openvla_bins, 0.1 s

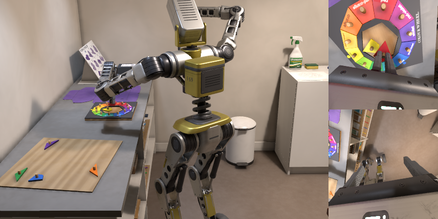R 141 -379 2265, 3 94 35, 83 -22 51, 110. L -308 -48 2208, 3 94 35, 79 19 -59, 11. Base. Camera 794, -3 -94 -35

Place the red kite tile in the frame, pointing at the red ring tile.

128 128 128 128 128 128 255 130 126 137 128 128 128 0 128 128 128
